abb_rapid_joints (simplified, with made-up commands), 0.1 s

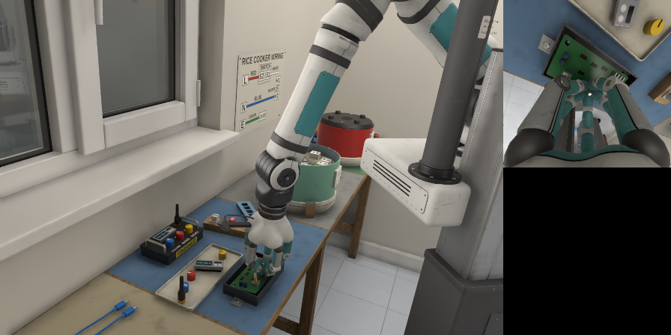R joints -91 44 117 -15 20 162, 77 450 46, 9 1 -100, 53 -85 4, 6, tips 0 -11 144, 12 -4 146, 7 10 145, -5 8 144, -8 -3 143. Torso joints 730. Base. Camera -634 648 579, 91 -19 -37, -18 -98 7
MoveAbsJ [-90.6,43.7,116.6,-14.9,19.9,162.5], v10, fine, tool0;
g_MoveTo 6.1;
Set_thumb [0.0,-11.2,144.2];
Set_index [12.5,-3.6,145.6];
Set_middle [6.9,10.1,145.0];
Set_ring [-4.7,8.4,143.6];
Set_little [-8.3,-2.6,143.2];
Set_torso [730.2];
Set_base [0.0,0.0,0.0];

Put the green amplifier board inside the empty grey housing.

MoveAbsJ [-88.6,38.3,117.5,-6.9,23.7,151.7], v400, fine, tool0;
g_MoveTo 26.8;
Set_thumb [0.0,-24.2,145.2];
Set_index [22.5,-7.6,144.6];
Set_middle [14.9,20.1,145.0];
Set_ring [-12.7,18.4,144.6];
Set_little [-22.3,-6.6,144.2];
Set_base [-0.1,0.3,0.0];
